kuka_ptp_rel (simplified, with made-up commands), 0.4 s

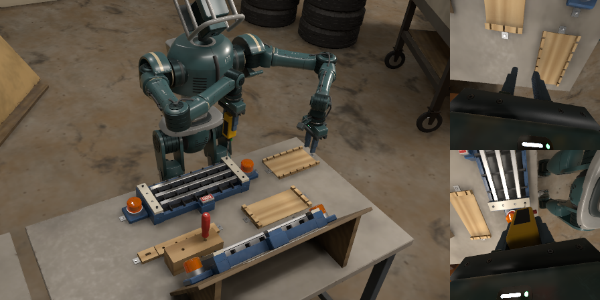R joints 93 12 -83 125 -83 94 17, 255 9 238, 0 0 -100, -99 -12 0, 42. L joints 90 55 -92 103 89 -88 -48, 460 262 183, 0 0 -100, -99 10 0, 30. Torso joints 486. Base. Camera 1508 -858 1296, -65 44 -61, 52 85 7

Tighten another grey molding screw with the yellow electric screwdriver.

R: PTP_REL {A1 -1.26, A2 0.17, A3 -1.75, A4 0.13, A5 -2.09, A6 -0.94, A7 -0.26}
R: GRIP(31.8)
L: PTP_REL {A1 -0.04, A2 -0.13, A3 -0.01, A4 -0.30, A5 0.03, A6 0.01, A7 -0.17}
